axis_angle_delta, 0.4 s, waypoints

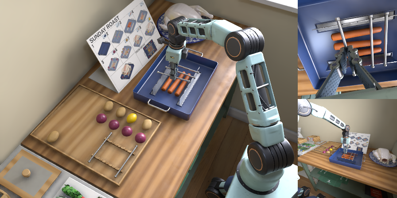R 518 -320 93, 0 1 -100, 11 -99 -1, 6. Base. Camera 130 609 1148, 31 -55 -78, -87 -49 0

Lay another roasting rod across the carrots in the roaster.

position: -0.5 -3.2 -1.3; rotation: -0.10 -0.01 -1.00 5.4; gripper: 0.0
base: 0.0 0.0 0.0
